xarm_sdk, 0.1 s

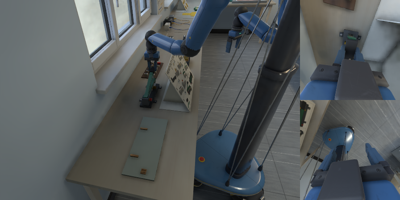R 257 -241 985, 0 0 -100, 0 -100 0, 94. L 534 234 893, 0 0 -100, -77 -64 -1, 31. Base. Camera -397 892 1501, 66 -44 -61, -59 -81 -6
right.set_servo_cartesian([257.3, -241.3, 984.7, -179.9, -0.2, 0.0])
right.set_gripper_position(850)
left.set_servo_cartesian([534.5, 233.8, 892.9, -179.7, 0.1, -50.0])
left.set_gripper_position(280)
base.move(0.0, 0.0, 0.0)

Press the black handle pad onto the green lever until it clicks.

right.set_servo_cartesian([260.1, -239.8, 984.6, -180.0, 0.0, 0.0])
left.set_servo_cartesian([533.5, 234.2, 887.1, -180.0, -0.4, -50.1])
left.set_gripper_position(162)
base.move(0.3, 0.1, 0.0)
